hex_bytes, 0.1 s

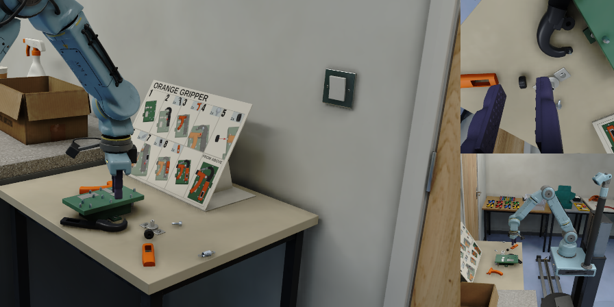R -227 433 1164, 0 100 0, -31 0 95, 31. Base. Camera 544, 2 28 96, 100 -6 0

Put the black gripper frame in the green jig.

80682F8927FD7FF820930800800800
